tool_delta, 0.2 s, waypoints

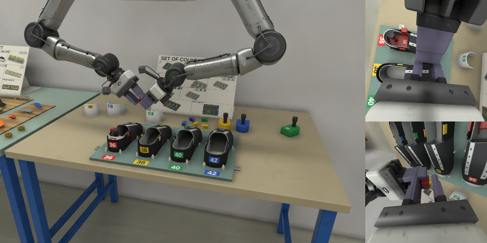R -164 353 1045, 70 70 -17, -68 72 18, 27. L -136 370 1040, -68 71 18, 25 -1 97, 17. Base. Camera 538, 1 39 92, 100 -2 0

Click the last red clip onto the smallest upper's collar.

R500501501500500500473 L500499500501499500483 B500500500
